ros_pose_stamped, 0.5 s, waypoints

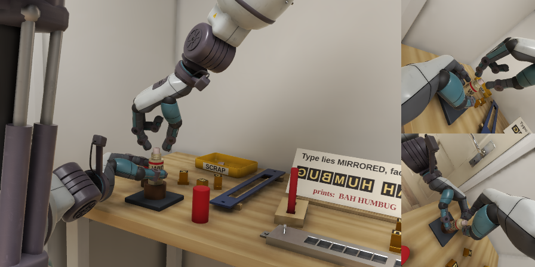R 517 176 140, 28 9 -96, -29 96 0, 11, tips 22 36 153, 24 80 155, 8 55 92. L 510 183 76, 83 -53 -17, -53 -85 1, 47, tips 21 -24 153, 30 -92 155, 6 -91 154. Base. Camera -330 -309 366, 90 40 -20, 41 -91 5
right_pose: {position: {x: 0.5169, y: 0.1759, z: 0.1398}, orientation: {x: -0.145, y: 0.978, z: 0.022, w: 0.148}}
right_gripper: {position: 0.0111}
right_thumb: {thumb_x: 0.0215, thumb_y: 0.0358, thumb_z: 0.1528}
right_index: {index_x: 0.0235, index_y: 0.0799, index_z: 0.1546}
right_middle: {middle_x: 0.0085, middle_y: 0.0547, middle_z: 0.0923}
left_pose: {position: {x: 0.5101, y: 0.1825, z: 0.0761}, orientation: {x: 0.736, y: -0.210, z: 0.618, w: 0.181}}
left_gripper: {position: 0.0465}
left_thumb: {thumb_x: 0.0212, thumb_y: -0.0243, thumb_z: 0.1528}
left_index: {index_x: 0.0300, index_y: -0.0916, index_z: 0.1548}
left_middle: {middle_x: 0.0057, middle_y: -0.0909, middle_z: 0.1544}
base: {forward: 0.0000, left: 0.0000, turn_left: 0.000}

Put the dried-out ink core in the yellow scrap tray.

right_pose: {position: {x: 0.5169, y: 0.1760, z: 0.1318}, orientation: {x: -0.145, y: 0.978, z: 0.022, w: 0.149}}
right_gripper: {position: 0.0011}
right_thumb: {thumb_x: 0.0218, thumb_y: 0.0424, thumb_z: 0.1524}
right_index: {index_x: 0.0246, index_y: 0.0733, index_z: 0.1539}
right_middle: {middle_x: 0.0085, middle_y: 0.0543, middle_z: 0.0918}
left_pose: {position: {x: 0.5103, y: 0.1823, z: 0.0768}, orientation: {x: 0.735, y: -0.210, z: 0.619, w: 0.182}}
left_gripper: {position: 0.0469}
left_thumb: {thumb_x: 0.0212, thumb_y: -0.0245, thumb_z: 0.1528}
left_index: {index_x: 0.0301, index_y: -0.0914, index_z: 0.1548}
left_middle: {middle_x: 0.0057, middle_y: -0.0910, middle_z: 0.1543}
